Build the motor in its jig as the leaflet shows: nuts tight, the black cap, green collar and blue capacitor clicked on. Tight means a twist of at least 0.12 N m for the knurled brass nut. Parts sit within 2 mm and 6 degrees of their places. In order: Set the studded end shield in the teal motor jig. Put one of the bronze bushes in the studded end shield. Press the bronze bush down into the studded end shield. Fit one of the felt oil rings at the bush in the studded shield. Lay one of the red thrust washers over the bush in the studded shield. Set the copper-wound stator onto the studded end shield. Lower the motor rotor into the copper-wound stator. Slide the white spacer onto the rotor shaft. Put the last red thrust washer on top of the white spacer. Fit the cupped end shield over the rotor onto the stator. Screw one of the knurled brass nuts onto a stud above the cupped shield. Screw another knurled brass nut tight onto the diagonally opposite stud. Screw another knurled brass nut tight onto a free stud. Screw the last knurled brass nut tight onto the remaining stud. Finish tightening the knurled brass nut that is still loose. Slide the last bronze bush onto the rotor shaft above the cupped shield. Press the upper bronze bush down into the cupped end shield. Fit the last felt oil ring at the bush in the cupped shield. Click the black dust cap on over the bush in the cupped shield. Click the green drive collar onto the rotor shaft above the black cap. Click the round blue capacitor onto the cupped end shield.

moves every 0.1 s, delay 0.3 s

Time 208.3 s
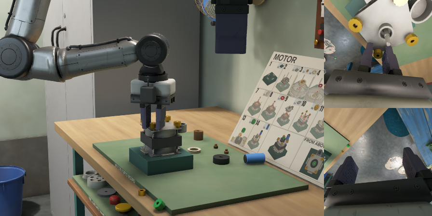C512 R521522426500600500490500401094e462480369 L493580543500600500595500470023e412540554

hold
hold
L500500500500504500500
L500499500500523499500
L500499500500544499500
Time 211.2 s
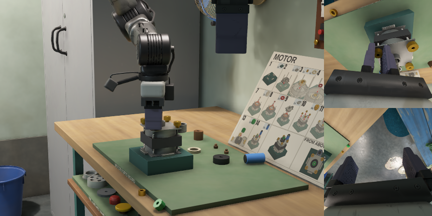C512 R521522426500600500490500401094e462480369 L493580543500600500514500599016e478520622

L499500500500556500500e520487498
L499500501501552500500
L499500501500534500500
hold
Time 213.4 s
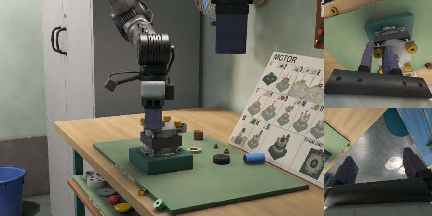C512 R521522426500600500490500401094e462480369 L493580543500600500489500599023e475521622

L500500500500446500500
L500500499500447500500e469516487
L500500499500447500500
L500501500500447500500
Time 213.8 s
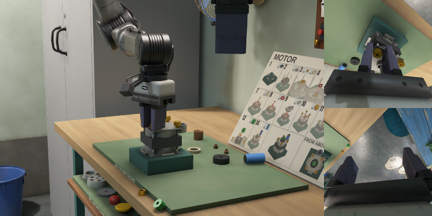C512 R521522426500600500490500401094e462480369 L493579543500600500416500555023e462528619

L500501500500447500500
L500500500500447500500
L500500500500447500500
L500500500500447500500
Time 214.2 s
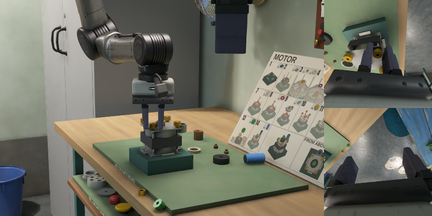C512 R521522426500600500490500401094e462480369 L493580543500600500402500480023e449535612

L500500500500447500500
L500500499500447500500e465511461
L500500500500447500500
L500500500500447500500
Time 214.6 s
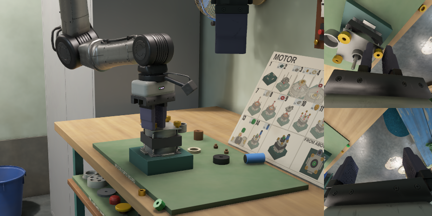C512 R521522426500600500490500401094e462480369 L493580543500600499436500423023e438539604

L501500500501447500500
L500500500501447500500
L500500499500447500500
L500500500500447500500
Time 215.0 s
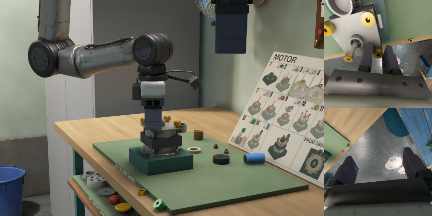C512 R521522426500600500490500401094e462480369 L493580543500600499509499400023e424543587

L500500500500447500500e485493449
L500499499500451500500e490493459
L500499500500468499500
hold
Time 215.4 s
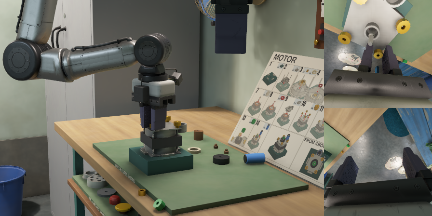C512 R521522426500600500490500401094e462480369 L493580543500600500577500436023e415542565

Le501501503
hold
hold
L500500499500501500486
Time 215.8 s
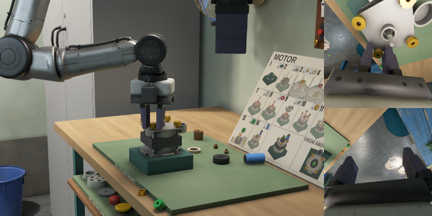C512 R521522426500600500490500401094e462480369 L493580543501600500598499479023e412540554

hold
hold
L500500500500504500500
L500500500500522500500
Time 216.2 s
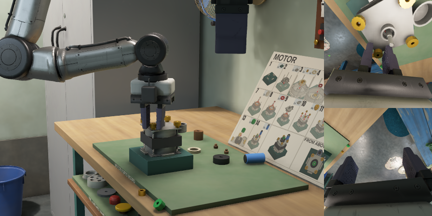C512 R521522426500600500490500401094e462480369 L493580543501600500598499478023e412540555

L500500500501541500500
L500500500501551500500
L500500500500554500500e520504555
L500500500500554500500
